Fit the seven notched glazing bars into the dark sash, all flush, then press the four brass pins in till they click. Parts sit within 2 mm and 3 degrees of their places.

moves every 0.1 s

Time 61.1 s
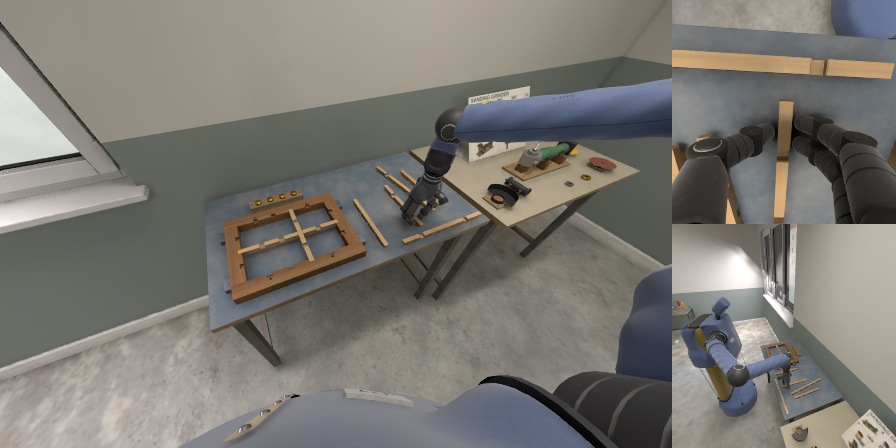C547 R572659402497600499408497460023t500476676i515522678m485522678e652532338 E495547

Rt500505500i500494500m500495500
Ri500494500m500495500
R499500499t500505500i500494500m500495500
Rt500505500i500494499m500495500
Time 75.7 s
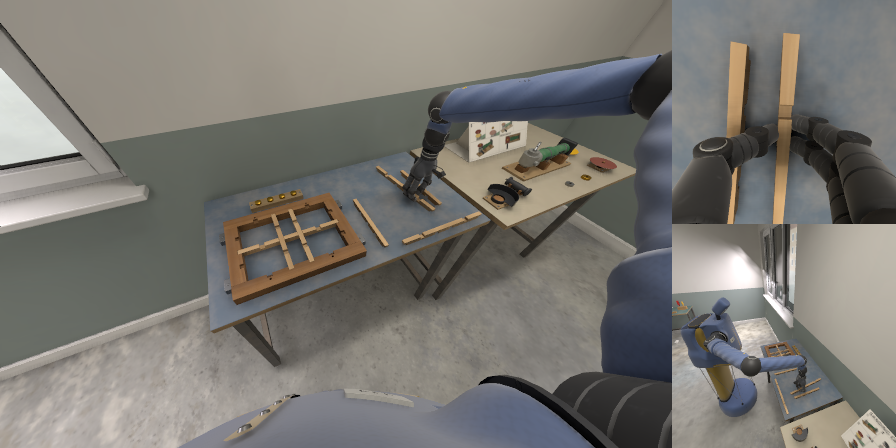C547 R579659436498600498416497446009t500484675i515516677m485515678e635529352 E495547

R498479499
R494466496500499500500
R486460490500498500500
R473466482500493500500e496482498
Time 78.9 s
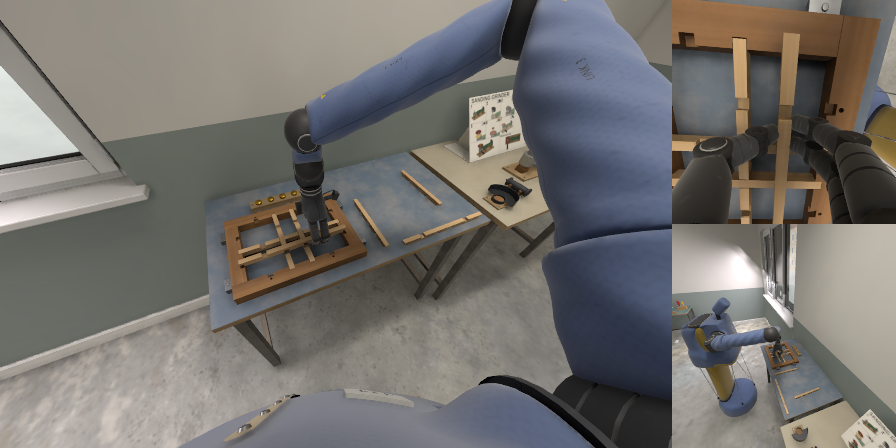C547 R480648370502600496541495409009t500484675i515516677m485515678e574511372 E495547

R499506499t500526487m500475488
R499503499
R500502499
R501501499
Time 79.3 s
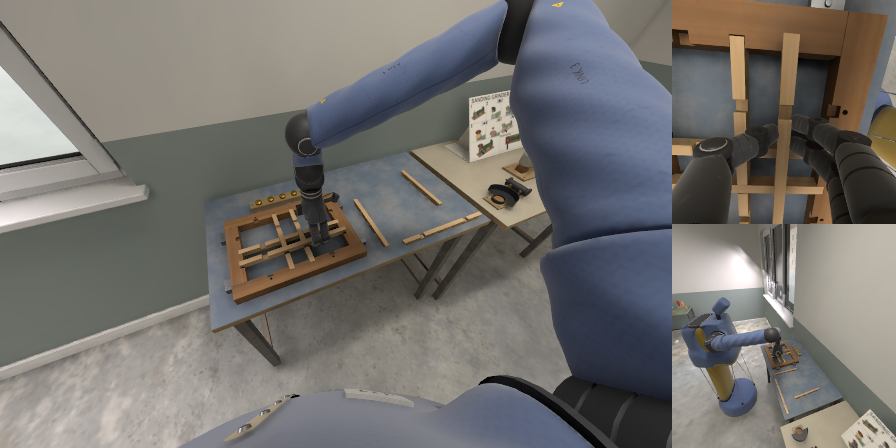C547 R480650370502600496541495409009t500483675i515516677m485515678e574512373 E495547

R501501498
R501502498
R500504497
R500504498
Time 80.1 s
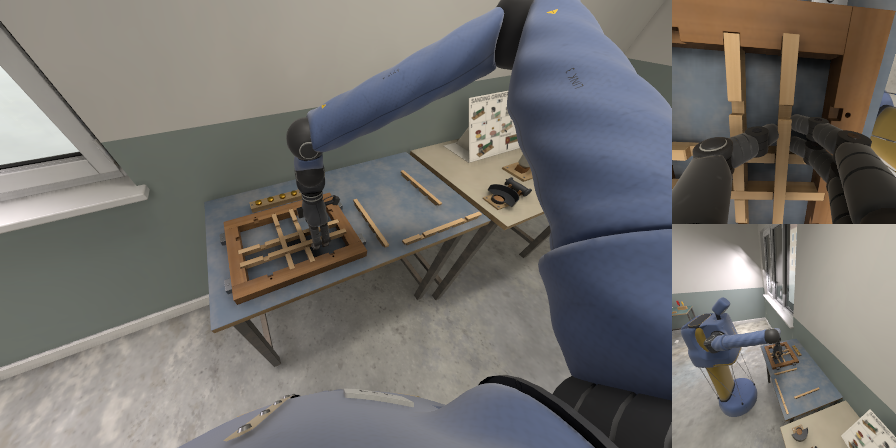C547 R480653370502600495541495409009t500483675i515515677m485515678e574514373 E495547

R498501501
R498501502
R498500502
R498501501
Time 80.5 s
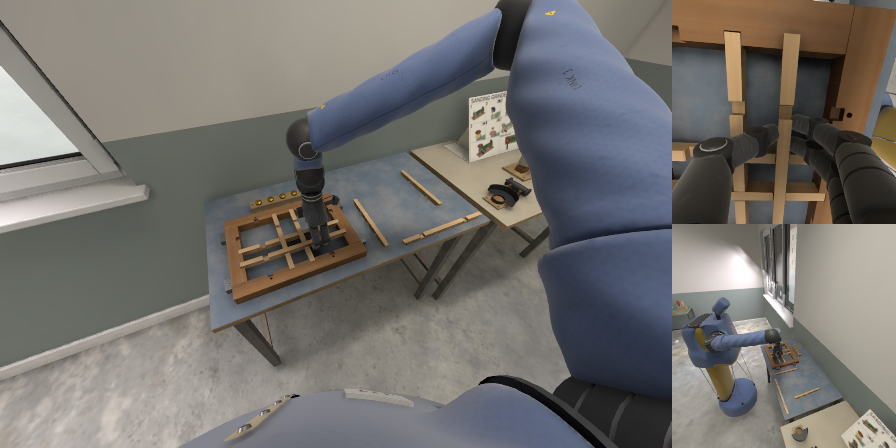C547 R480653370502600495541495409009t500484675i515516677m485515678e574515374 E495547

R499501500
R499501499i500477489
R500501498
R500501498
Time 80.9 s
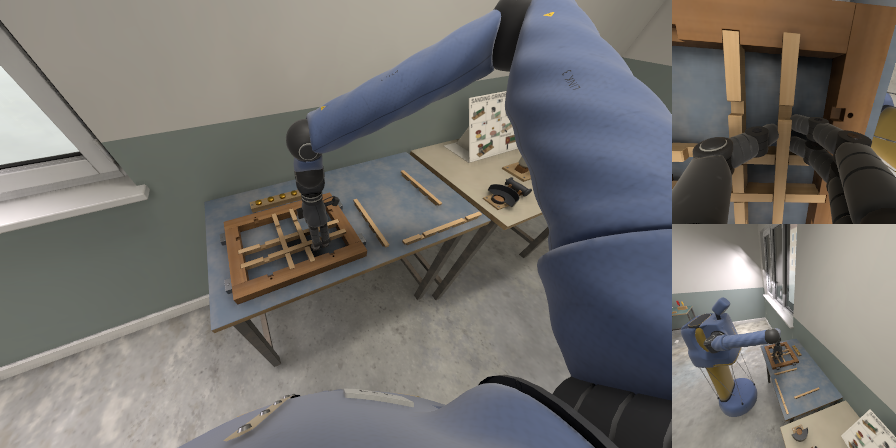C547 R480654370502600495541495409009t500483675i515515677m485515678e574515374 E495547

R500501498
R500502499
R499501500
hold
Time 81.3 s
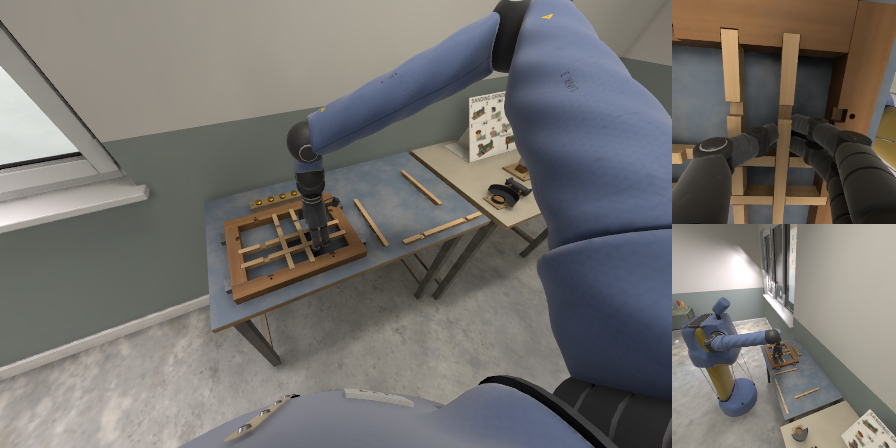C547 R480655370502600495541495409009t500483675i515515677m485515678e574516374 E495547

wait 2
Rt500514494i500488495m500487495
Rt500499500i500499500m500499500
Rt500499500i500501500m500501500
Rt500498500i500502500m500502500
Rt500497500i500503500m500503500
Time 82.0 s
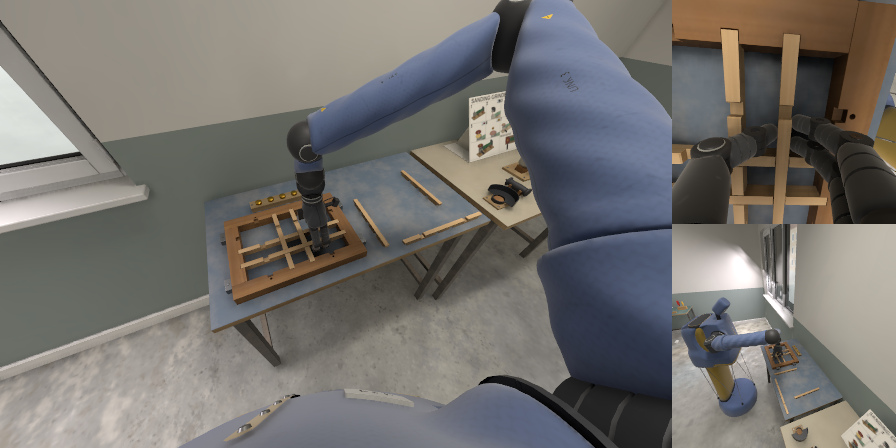C547 R480655370502600495541495409015t500481676i515518678m485518678e574516374 E495547

hold
hold
Rt500499500i500502500m500503500
Rt500498500i500502500
hold
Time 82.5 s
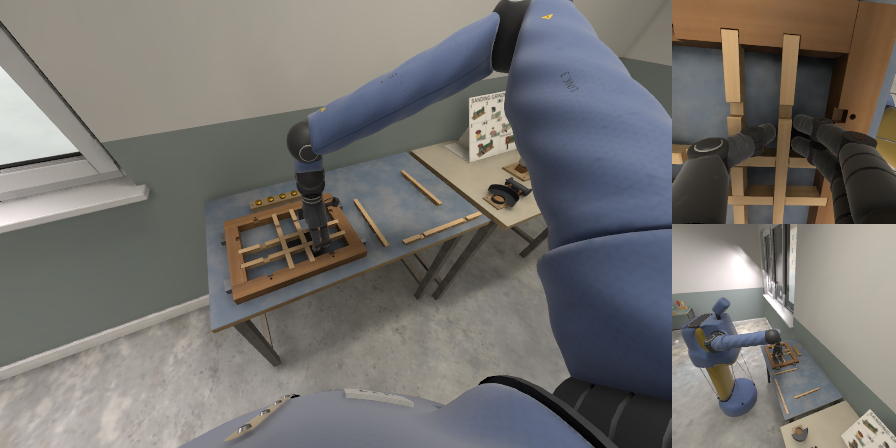C547 R480655370502600496541495409021t500478676i515521678m485521678e574516374 E495547

Rt500498501
Ri500501501m500501500
hold
Ri500501500
hold
R499494499
R499485499e500488496
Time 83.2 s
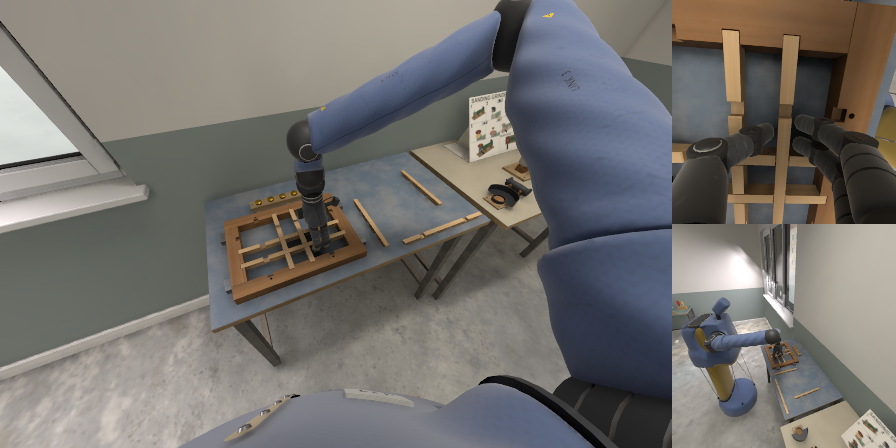C547 R480653370502600496541495409024t500476677i515522678m485523678e574515373 E495547

R506476500e509483493
R518470503
R533474506
R546483508
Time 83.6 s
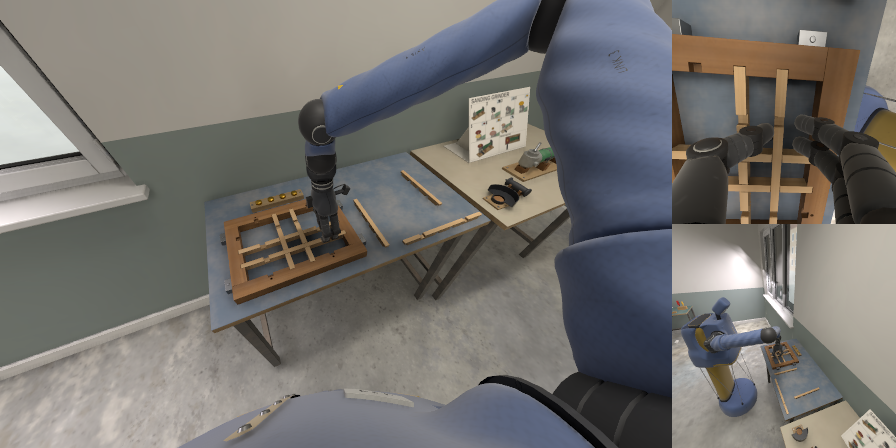C547 R488644372501600496541496409024t500476677i515523678m485523678e583508369 E495547

R553493510500500499500e549494484
R556497511e549498483
R555499510e549501482
R554499510e549502480
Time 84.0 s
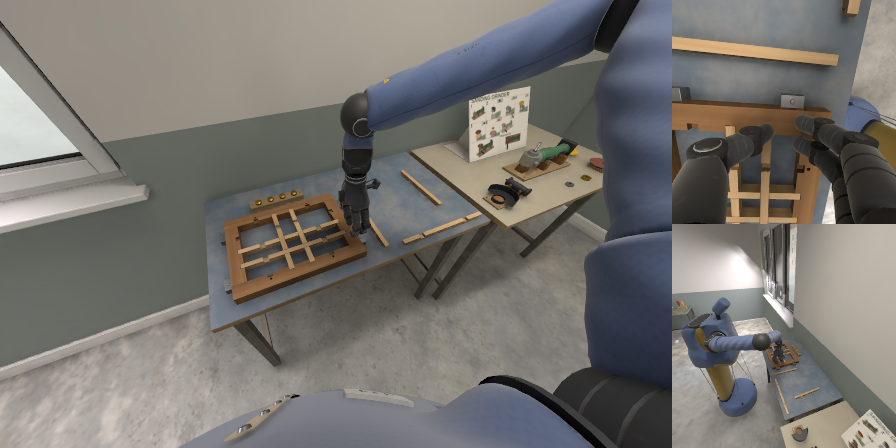C547 R513642377501600496541496409024t500476677i515523678m485523678e604506362 E495547

R555499510e548502478
R555499510501500500500e548504476
R555499510e545505475
R555498510e543505474
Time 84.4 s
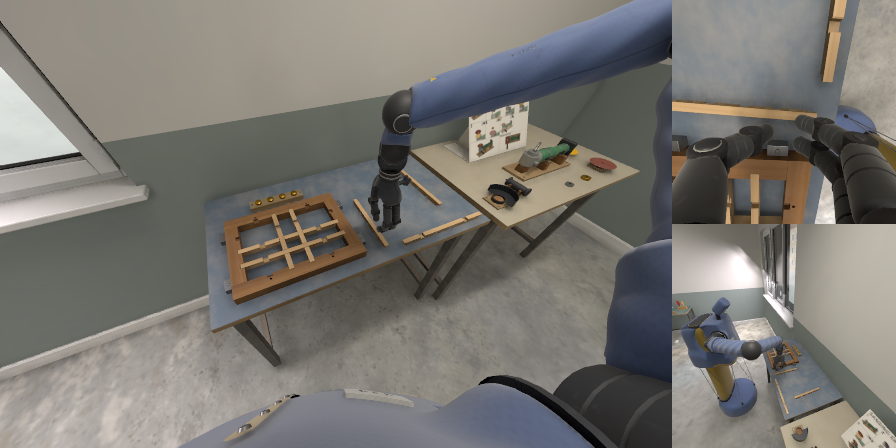C547 R534642381501600496541496409024t500476677i515523678m485523678e625507352 E495547

R554498510e540506474
R554499510e539510474
R555499511501501499500e544523472
R556499511e542525472
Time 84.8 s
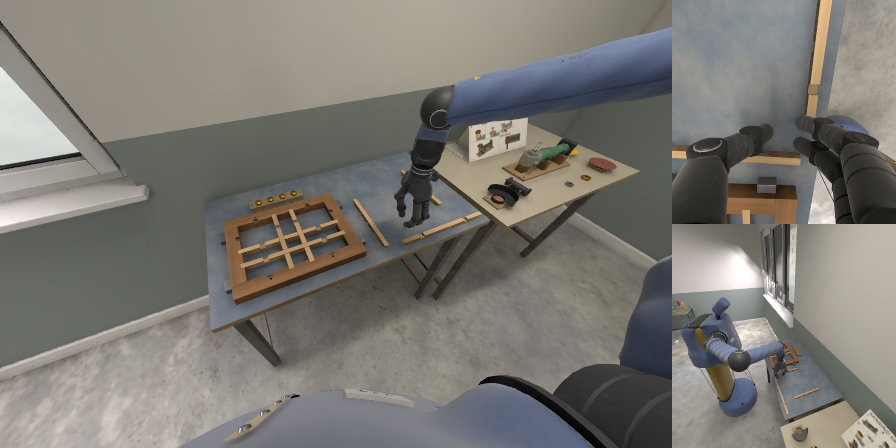C547 R560642387500600497541497409024t500476677i515523678m485523678e643512340 E495547

R556499510e535517472
R556497511e530510472
R555498510e527509473
R554499510e525509474
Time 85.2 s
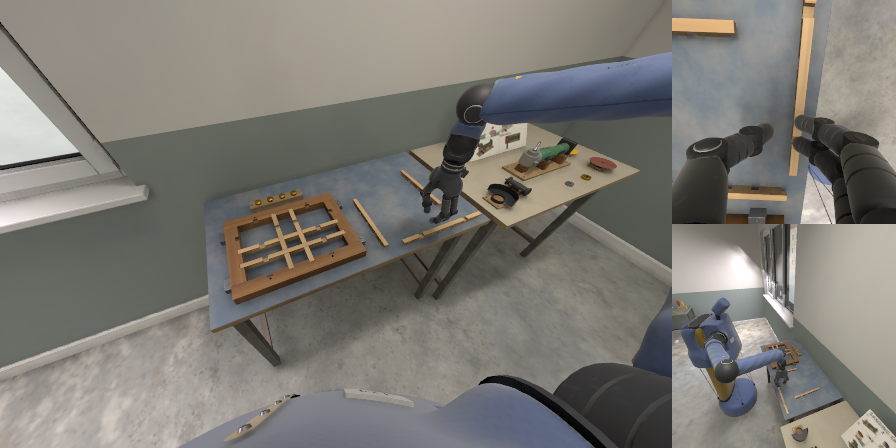C547 R583642392500600497541497409024t500476677i515523678m485523678e657517328 E495547

R555501510e522509476
R555504510
R549509510501500499500
R540514508
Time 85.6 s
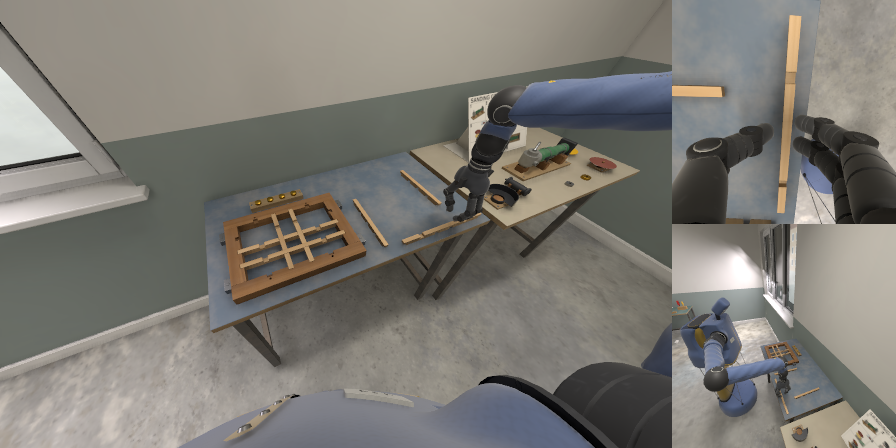C547 R603645396500600497541497409024t500476677i515523678m485523678e666522318 E495547

R528515505
R517512503
R508506501
R502501500
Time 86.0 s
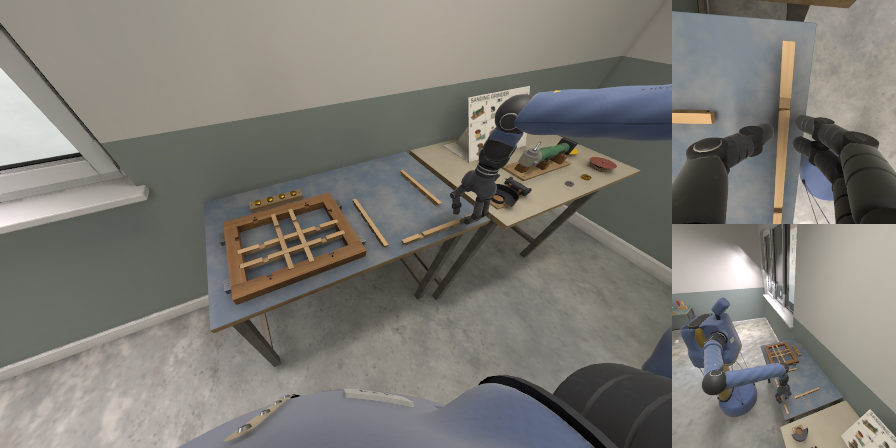C547 R612650398501600497541497409024t500476677i515523678m485523678e668525316 E495547

R500499499
hold
hold
R499504499
R499510499
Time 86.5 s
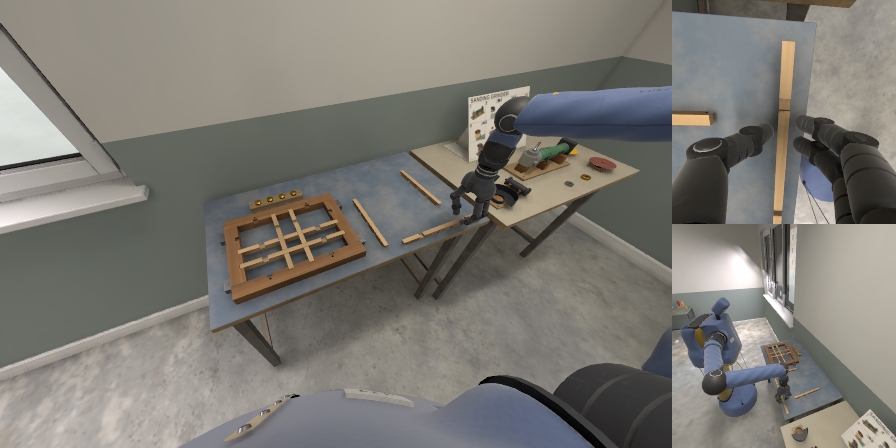C547 R612652398501600497541497409024t500476677i515523678m485523678e668526316 E495547

R499513499e501513503
R499513499e502517503
R499510499
R499507499
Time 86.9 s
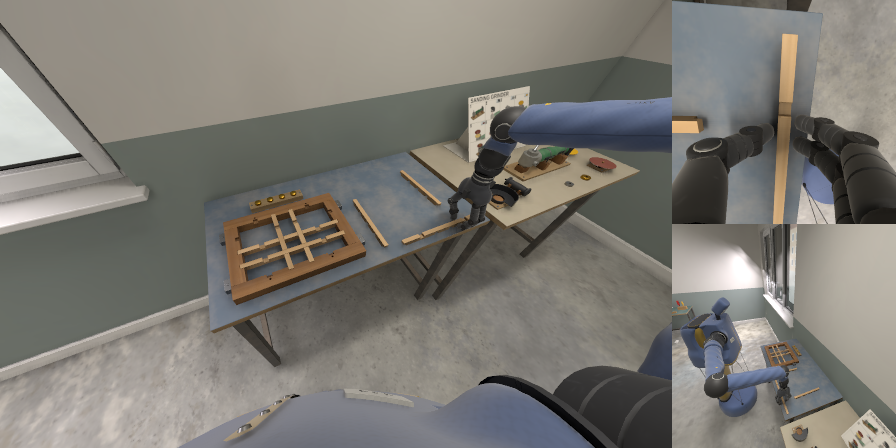C547 R612658398501600497541497409024t500476677i515523678m485523678e669531317 E495547

hold
hold
R499498499
hold
Rt500505500i500496500m500495500
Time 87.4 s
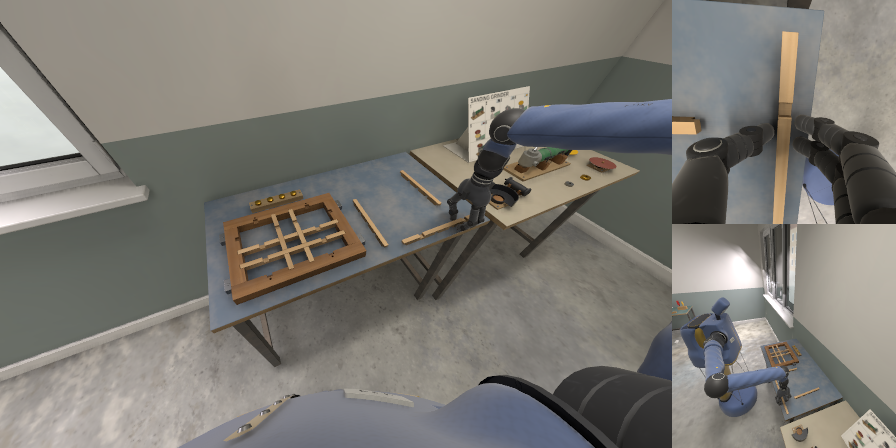C547 R612659398501600497541497409024t500476677i515522678m485522678e669531318 E495547

Ri500495500m500494500
Rt500506500
Rt500505500i500495500m500494500
Rt500501500i500495500m500498500
Rt500502499i500499500m500498499
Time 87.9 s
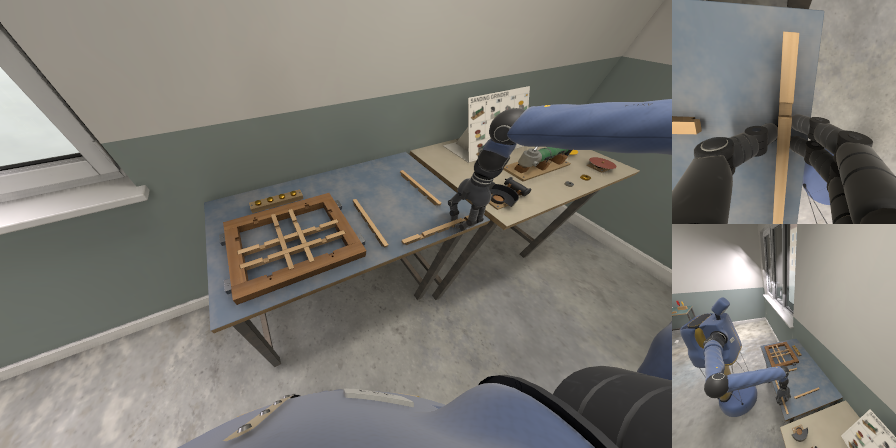C547 R612659398501600497541497409013t500481677i515517678m485517679e669531318 E495547

Rt500513495i500492497m500490496
Rt500524489i500485493m500482492
Rt500531484i500478490m500476489
Rt500529484i500478490
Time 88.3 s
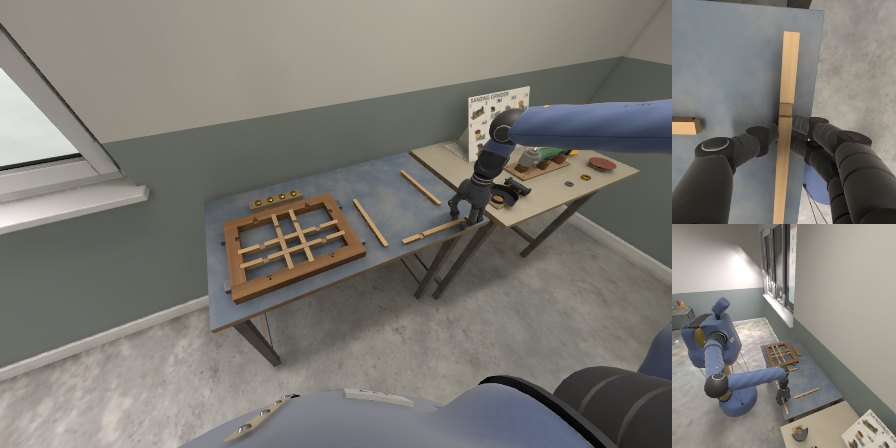C547 R612659398501600497541497409010t500484676i515516678m485516678e669531318 E495547

Ri500477490m500475489
hold
hold
R499489499
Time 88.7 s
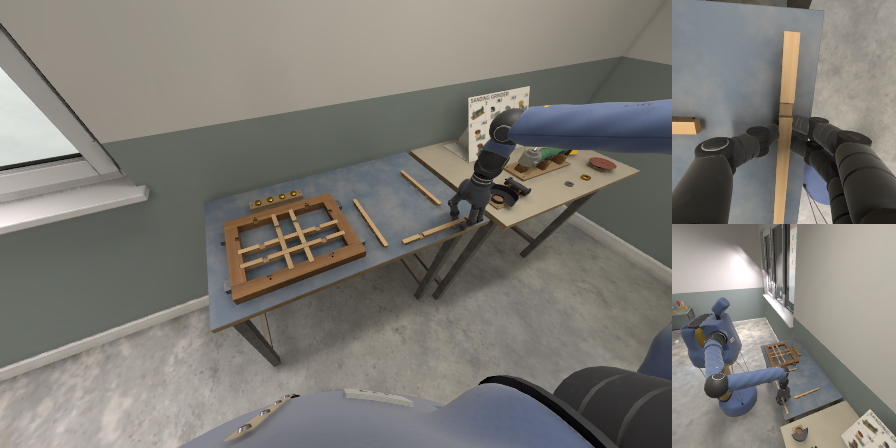C547 R612659398501600497541497409009t500484676i515516678m485516678e669531318 E495547

R498478499
R492466499
R483461498e495485502
R467467499e487484513
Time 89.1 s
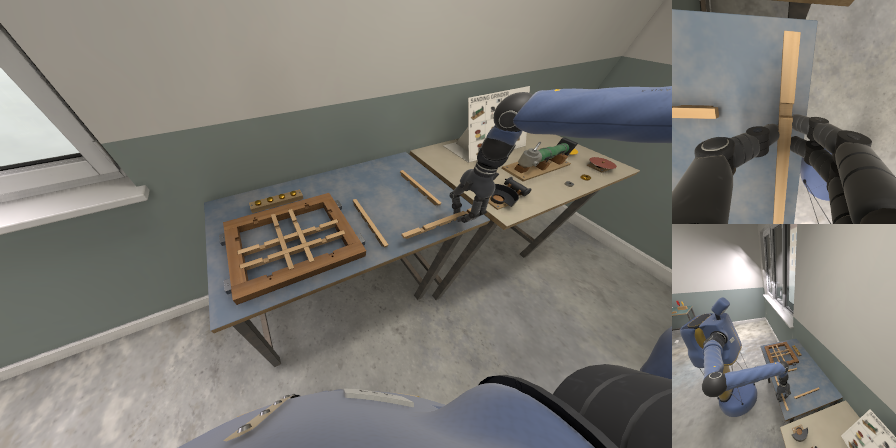C547 R609647398501600498541498409009t500484676i515516678m485516678e668527316 E495547

R451478500e480485523
R444490500e475489530
R441495499e473492532
R442498499e472494532
